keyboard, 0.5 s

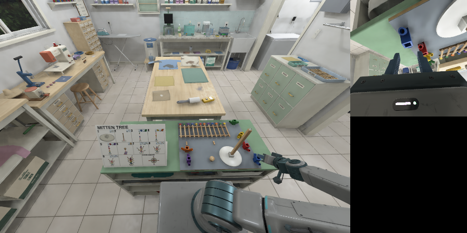R 552 704 324, 7 78 62, -95 -13 27, 40. Base. Camera 1604, 0 72 69, 100 0 0

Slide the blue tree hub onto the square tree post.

> a5 f12 s16 i4 q9 l8
